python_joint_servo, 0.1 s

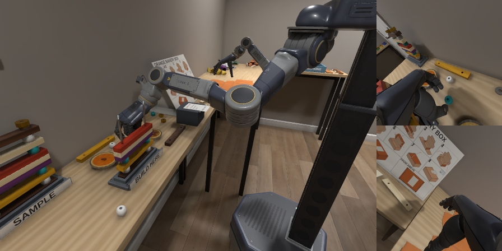R joints 31 45 -22 89 34 -91 -18, 581 -266 145, 6 0 -100, 93 35 6, 96, tips 15 -12 123, 21 106 124, 4 106 125, -13 107 122, -28 104 102. L joints 68 64 -75 69 27 -75 79, 543 564 58, 17 -5 -98, -25 -97 0, 36, tips 15 -21 124, 23 -72 126, 7 -72 126, -10 -40 66, -22 -39 59. Torso joints 604. Base. Camera 0 954 412, 52 -73 -44, -81 -59 2
right.servo_j([0.545, 0.785, -0.379, 1.552, 0.590, -1.595, -0.314])
right.gripper.move(0.096)
right.move_thumb(0.015, -0.012, 0.123)
right.move_index(0.021, 0.106, 0.124)
right.move_middle(0.004, 0.106, 0.125)
right.move_ring(-0.013, 0.107, 0.122)
right.move_little(-0.028, 0.104, 0.102)
left.servo_j([1.184, 1.126, -1.302, 1.204, 0.478, -1.307, 1.382])
left.gripper.move(0.036)
left.move_thumb(0.015, -0.021, 0.124)
left.move_index(0.023, -0.072, 0.126)
left.move_middle(0.007, -0.072, 0.126)
left.move_ring(-0.010, -0.040, 0.066)
left.move_little(-0.022, -0.039, 0.059)
torso.move(0.604)
base.move(0.000, 0.000, 0.000)

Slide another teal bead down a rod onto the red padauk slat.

left.servo_j([1.169, 1.101, -1.320, 1.168, 0.459, -1.266, 1.398])
left.move_thumb(0.015, -0.020, 0.124)
left.move_ring(-0.010, -0.041, 0.065)
left.move_little(-0.021, -0.039, 0.059)
